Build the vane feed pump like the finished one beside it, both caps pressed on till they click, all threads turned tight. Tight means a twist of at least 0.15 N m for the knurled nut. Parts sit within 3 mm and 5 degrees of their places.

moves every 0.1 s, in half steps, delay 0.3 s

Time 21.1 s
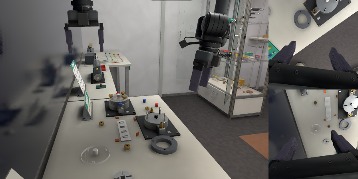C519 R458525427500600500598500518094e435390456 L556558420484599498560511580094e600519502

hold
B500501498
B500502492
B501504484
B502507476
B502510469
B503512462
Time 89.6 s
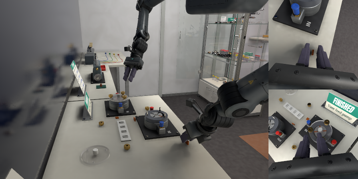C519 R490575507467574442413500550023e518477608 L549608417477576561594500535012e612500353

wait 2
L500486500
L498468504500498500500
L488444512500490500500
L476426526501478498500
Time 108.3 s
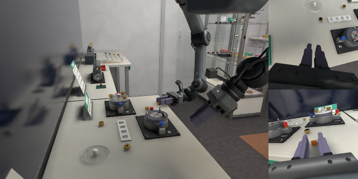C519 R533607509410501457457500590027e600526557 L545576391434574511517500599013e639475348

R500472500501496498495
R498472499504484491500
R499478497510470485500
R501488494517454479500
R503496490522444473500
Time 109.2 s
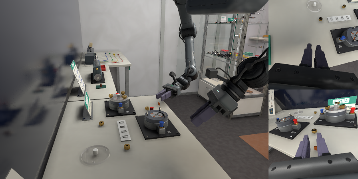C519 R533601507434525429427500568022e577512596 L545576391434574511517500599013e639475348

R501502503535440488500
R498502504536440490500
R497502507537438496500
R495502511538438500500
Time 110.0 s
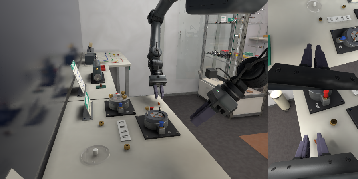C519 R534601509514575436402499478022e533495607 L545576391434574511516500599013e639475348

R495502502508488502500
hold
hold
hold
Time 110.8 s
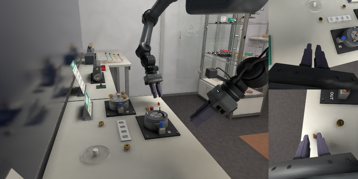C519 R533601511523584451410500457022e527497603 L545576391434574511517500599013e639475348

R505528489e492516485
R500518496499500502500e492506489
hold
hold
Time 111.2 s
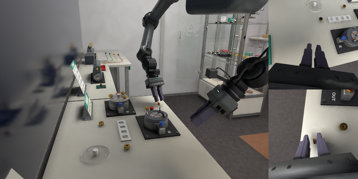C519 R534607507524584451410500457022e527502600 L545576391434574511516500599013e639475348

R499500502500500500478
hold
hold
hold
hold
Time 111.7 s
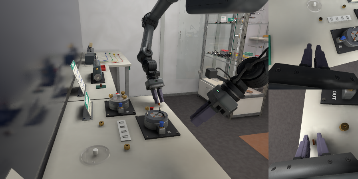C519 R534608507523584450410499457022e527502599 L545576391434574511517500599013e639475348

hold
hold
hold
hold
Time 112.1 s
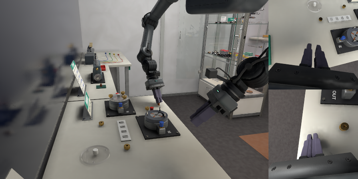C519 R534608507523584451410499457004e527502599 L545576391434574511517500599013e639475348

hold
R500484500
R501464498500502500500
R498436495500512500500
R496412489500522500500
R493396481498530499500
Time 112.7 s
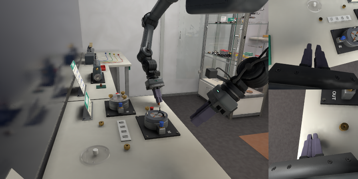C519 R534605506523584450410499457004e526500601 L545576391434574511517500599013e639475348

R493390472498534499500
R492392461500534500500
R490402455500532500500
R492436465498522499500
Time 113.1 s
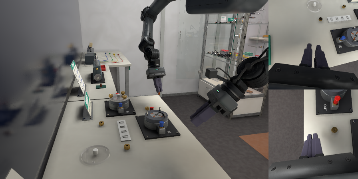C519 R533582503512584446403500478004e524488607 L545576391434574511517500599013e639475348

R496472480500512500500
R498488486500506500500
R498488486500504500500
R498488486500506500500
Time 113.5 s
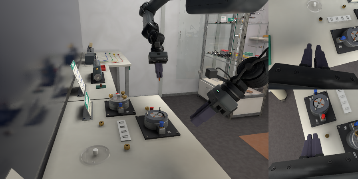C519 R532568496503584445400500494004e523486607 L545576391434574511517500599013e639475348

R497488488500506500500
R497488488500504500500
R502486481498502499500e514528493
R507484472496502500500e558562490
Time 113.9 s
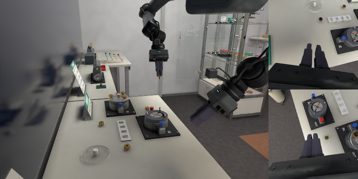C519 R531565493500584445400500499004e523488606 L545576391434574511517500599013e639475348

R501490483500506500500e601582493
R495494497e615578486
R493496501502504501500e610570475
R495500502502504501500e592556471
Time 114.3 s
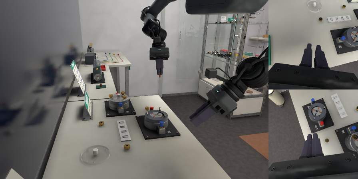C519 R532562488499583444400500501004e534500604 L545576391434574511517500599013e639475348

R498502504e551530482
Re514510493
hold
hold
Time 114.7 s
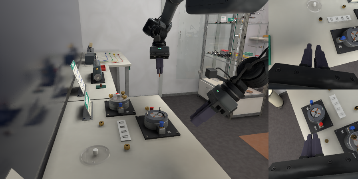C519 R531561488498583445400500504004e553511600 L546576391434574511517500599013e639475348

hold
R497508488500504500500
R494518471500510500500
R492530443500522500500
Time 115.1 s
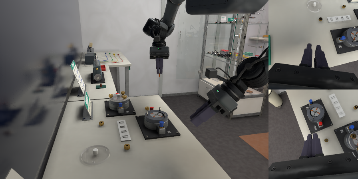C519 R531561489498584445400500504004e553511600 L545576391434574511517500599013e639475348

R487540425500532500500
R489540426500534500500e596548424
R490534438500530500500e578530438
R491532445502526501500e514522460
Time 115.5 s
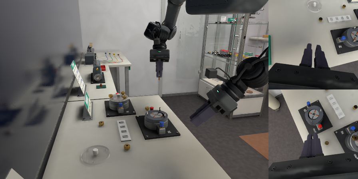C519 R529566480491584446401500516004e563522588 L545576391434574511516500599013e639475348

R489534444501526503500e434524475
R487538443499528502500e389526469
R488542446500530500500e394526449
R492546456500524500500e420520444
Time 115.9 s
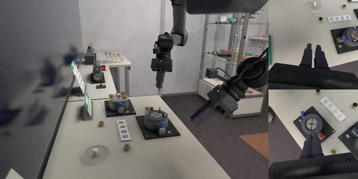C519 R527574465480584449407501537004e566529577 L546576391434574511516500599013e639475348

R497550470500516500500e443512457
R498546486500510500500e458504476
R498536495e468498489
R500522500e481496498
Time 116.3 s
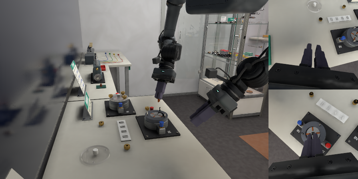C519 R525584454470584454416500554004e547533567 L545576390434574511516500599013e639475348

R499508502
hold
R500500500
hold
